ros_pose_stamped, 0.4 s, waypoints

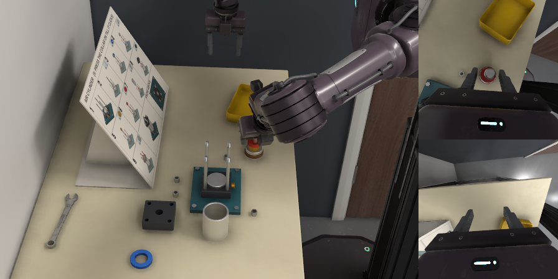R 435 -327 947, 0 0 -100, -100 0 0, 69. L 347 18 908, 14 -51 -85, -97 -26 0, 49. Base. Camera 424 1305 1995, 2 -76 -65, -100 -4 2
right_pose: {position: {x: 0.4349, y: -0.3271, z: 0.9467}, orientation: {x: -0.708, y: 0.706, z: 0.000, w: 0.002}}
right_gripper: {position: 0.0695}
left_pose: {position: {x: 0.3467, y: 0.0183, z: 0.9083}, orientation: {x: 0.763, y: -0.585, z: 0.219, w: 0.167}}
left_gripper: {position: 0.0491}
base: {forward: 0.0000, left: 0.0000, turn_left: 0.000}

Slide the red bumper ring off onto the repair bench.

right_pose: {position: {x: 0.4356, y: -0.3275, z: 0.9464}, orientation: {x: -0.708, y: 0.706, z: 0.000, w: 0.002}}
left_pose: {position: {x: 0.3467, y: 0.0183, z: 0.9083}, orientation: {x: 0.764, y: -0.584, z: 0.218, w: 0.168}}
left_gripper: {position: 0.0303}
base: {forward: 0.0004, left: 0.0004, turn_left: 0.000}
